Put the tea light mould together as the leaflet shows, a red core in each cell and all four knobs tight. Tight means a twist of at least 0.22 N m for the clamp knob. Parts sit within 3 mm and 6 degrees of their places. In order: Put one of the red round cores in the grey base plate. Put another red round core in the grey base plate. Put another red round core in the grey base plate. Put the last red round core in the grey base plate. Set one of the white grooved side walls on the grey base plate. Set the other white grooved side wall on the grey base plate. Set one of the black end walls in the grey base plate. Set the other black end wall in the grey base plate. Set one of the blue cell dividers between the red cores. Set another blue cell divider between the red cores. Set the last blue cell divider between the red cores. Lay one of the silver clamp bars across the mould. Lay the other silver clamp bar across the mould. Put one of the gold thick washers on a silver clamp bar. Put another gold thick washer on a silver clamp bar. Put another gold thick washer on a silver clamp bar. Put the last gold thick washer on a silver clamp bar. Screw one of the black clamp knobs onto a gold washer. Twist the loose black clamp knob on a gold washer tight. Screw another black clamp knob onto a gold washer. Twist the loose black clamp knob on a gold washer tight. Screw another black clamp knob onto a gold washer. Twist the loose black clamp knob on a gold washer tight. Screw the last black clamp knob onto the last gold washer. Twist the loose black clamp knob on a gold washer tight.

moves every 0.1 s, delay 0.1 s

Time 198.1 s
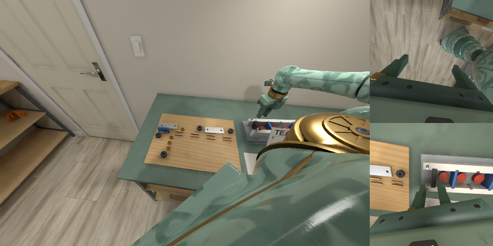C549 R597617363501600500596499527028e619537297 L396570246500600500599500487110e375530178 E463549

R432500499500483501500
R433500498500483501500
R433499499500484501500
R433499499500483500500
R433499499500483500500
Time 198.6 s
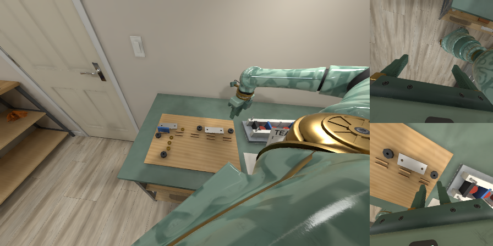C549 R561617363500600500583500555028e611539312 L396571246500600500599500487110e375530178 E463549

R433499499500484500500
R433500499500484501500
R433500499500483501500e457505534
R434499499500483500500
R433498499500484500500
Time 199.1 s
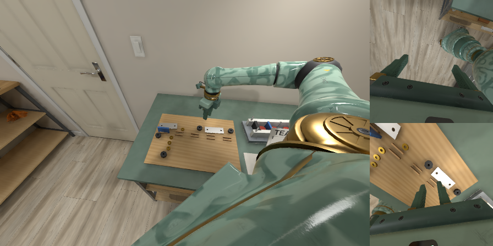C549 R525618362500600500562500578028e591544331 L396570246500600500599500487110e375530178 E463549

R433499499500484501500
R434500499500483501500
R434500499500483500500
R434500499501483500500
R435505499501484501500
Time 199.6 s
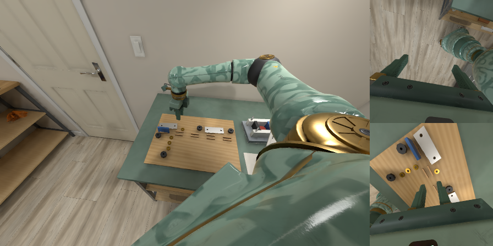C549 R489618361501600499536500593028e561547343 L396570246500600500599500487110e375530178 E463549

R441513499500484501500
R460527500500488501500
R481539501501492501500
R495539501
R501529501501499501500
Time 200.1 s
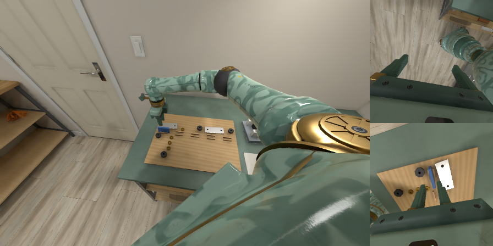C549 R468630361501600499514501599028e535555342 L396571246500600500599500487110e375530178 E463549

R502515501
hold
hold
R501500500
R501501500
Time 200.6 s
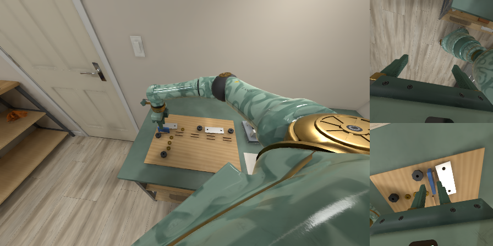C549 R468636361500600500514500599028e534559341 L396570246500600500599500487110e375530178 E463549

R502504501
R503507501
R503513501
R502516500
R500515499
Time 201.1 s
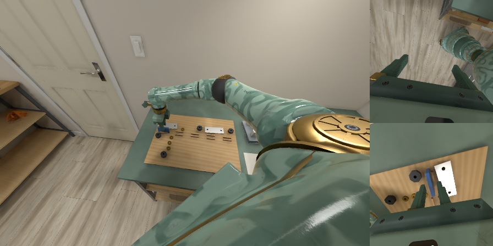C549 R469640361500600500514500599028e534561341 L396570246500600500599500487110e375530178 E463549

R500511500
R500506499
hold
hold
R501500500500500500472
hold
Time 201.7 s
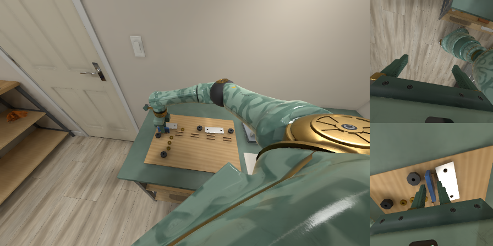C549 R469644361500600500514500599028e533564340 L396570246500600500599500487110e375530178 E463549

R500499500
R500499500
hold
hold
R500480500e504486505
R500459500
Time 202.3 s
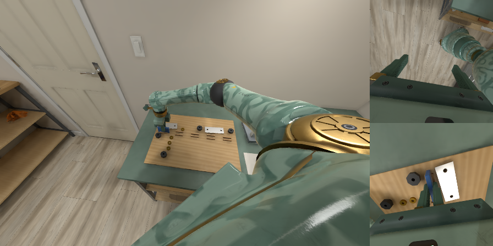C549 R469644361500600500514500599009e533564340 L396570246500600500599500487110e375530178 E463549

R501443499
R504438499
R520443499499506499500
R538456499499513499500
R555476499499516500500
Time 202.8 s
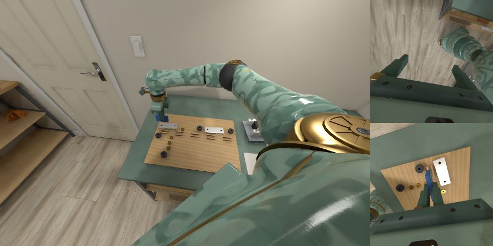C549 R472618361500600500517500598009e541549344 L396571246500600500599500487110e375530178 E463549

R565492499499516500500
R569499498499516499500
R569500498499516499500
R568500498499516499500
R569501499499516499500
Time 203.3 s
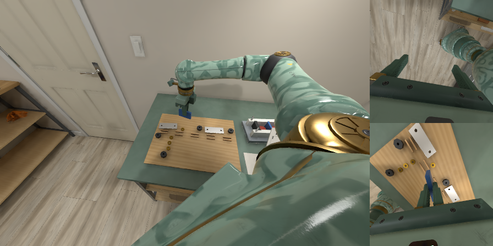C549 R504611361499600500545500589009e573544341 L396570246500600500599500487110e375530178 E463549

R569501499500516499500
R569500498500516500500
R569500498500516500500
R569500499499516499500
R568500499499516499500
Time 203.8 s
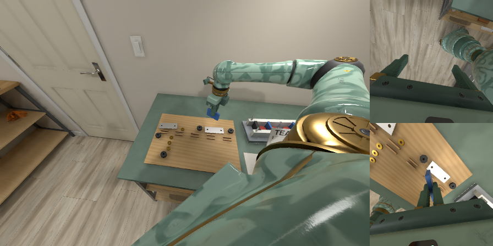C549 R539612361499600500569500573009e601541324 L396570246500600500599500487110e375530178 E463549

R568500499500516500500
R568500499500516500500e528496460
R568499499500516499500e522499463
R567500499500516499500e517499467
R567500499500516499500e514497469
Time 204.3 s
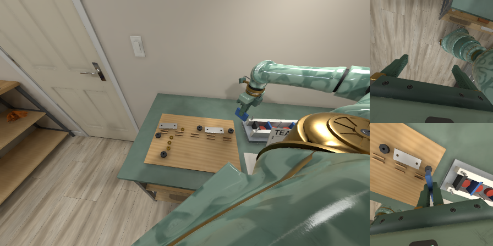C549 R575611361500600500587500549009e617539303 L396570246500600500599500487110e375530178 E463549

R567500499500516500500e510499476
R567500499500516500500e508499478
R567500499500516499500e505501486
R567500499500516499500e503502491
R566503499500515499500e501503497
